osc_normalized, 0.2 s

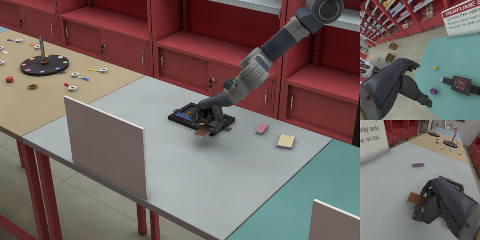R 533 -427 860, 41 -4 -91, -9 -100 0, 18, tips 17 24 107, 17 69 108, 7 44 67, -10 40 60, -21 40 54. L 539 330 1088, 3 0 -100, -81 -58 -2, 96, tips 15 12 123, 21 -106 124, 4 -106 125, -13 -107 122, -28 -104 102. Base. Camera 1800 213 1695, -76 -43 -49, -49 87 -2

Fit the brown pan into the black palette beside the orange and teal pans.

[-0.300, -0.044, 0.000, -0.001, -0.004, -0.058, 0.94, 0.000, 0.000, 0.000, 0.000, 0.000, 0.000, 0.000, 0.000, -0.013, 0.001, 0.005, -0.011, -0.004, 0.000, -0.013, 0.000, 0.000, 0.000, 0.000, 0.000, 0.000, -1.00, 0.000, 0.000, 0.000, 0.000, 0.000, 0.000, 0.000, 0.000, 0.000, 0.000, 0.000, 0.000, 0.000, 0.000, 0.000, 0.000, 0.000, 0.000]
